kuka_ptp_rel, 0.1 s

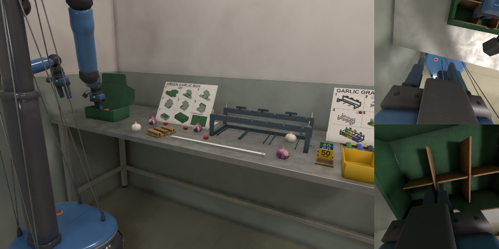R joints -41 14 73 -4 -83 42, 435 74 49, 11 0 -99, 0 -100 0, 13. L joints -10 -33 138 -2 -93 10, 274 189 167, 21 0 -98, 0 -100 0, 55. Torso joints 821. Base. Camera -815 -1168 435, 87 41 -27, 43 -90 1

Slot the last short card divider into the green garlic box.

R: PTP_REL {A1 0.05, A2 -0.01, A3 0.01, A4 0.01, A5 0.01, A6 -0.05}
R: GRIP(17.7)
L: PTP_REL {A1 -0.07, A2 0.02, A3 -0.01, A4 -0.03, A5 -0.02, A6 0.07}
